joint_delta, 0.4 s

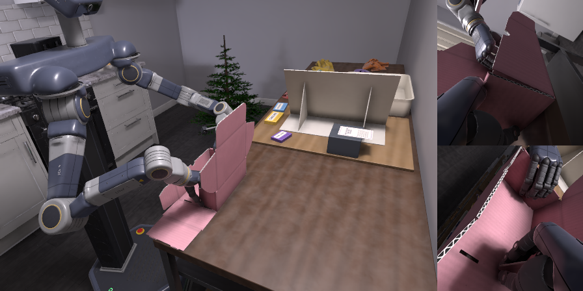R joints 74 42 -72 103 67 -79 -54, 454 -238 19, 19 -7 -98, 43 90 2, 0, tips 16 38 124, 21 50 125, 4 51 123, -13 50 121, -27 51 109. L joints 33 54 -82 78 107 -45 -92, 512 -46 20, 37 -44 -82, 27 89 -36, 6, tips 13 -38 123, 20 -56 123, 4 -62 123, -13 -65 122, -28 -75 109. Torso joints 563. Base. Camera 640 -878 587, -16 86 -49, 99 14 -8

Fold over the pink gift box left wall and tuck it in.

R490509504500501486509502t500497500i500502500m500503500r500503500l500503500 L504468517488517483435503t500502500i500497500m500498500r500498500l500497500 T498 B500500500
